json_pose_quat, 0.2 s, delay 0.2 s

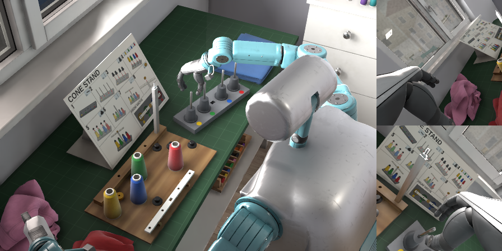R 633 -315 898, 1 2 -100, 100 9 1, 43, tips 15 18 124, 24 76 125, 6 76 125. L 515 459 996, 34 -14 -93, -88 31 -36, 96, tips 15 12 123, 21 -106 124, 4 -106 125. Base. Camera -173 812 2034, 43 -59 -69, -81 -59 0
{"right": {"position": [0.633, -0.315, 0.898], "rotation": [0.002, -0.675, -0.738, -0.010], "gripper": 0.043, "thumb": [0.015, 0.018, 0.124], "index": [0.024, 0.076, 0.125], "middle": [0.006, 0.076, 0.125]}, "left": {"position": [0.515, 0.459, 0.996], "rotation": [0.098, -0.565, 0.804, -0.158], "gripper": 0.096, "thumb": [0.015, 0.012, 0.123], "index": [0.021, -0.106, 0.124], "middle": [0.004, -0.106, 0.125]}, "base": [0.000, 0.000, 0.000]}

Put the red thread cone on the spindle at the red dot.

{"right": {"position": [0.604, -0.245, 0.902], "rotation": [0.002, -0.630, -0.776, -0.009], "gripper": 0.049, "thumb": [0.015, 0.015, 0.124], "index": [0.024, 0.079, 0.125], "middle": [0.006, 0.079, 0.125]}}
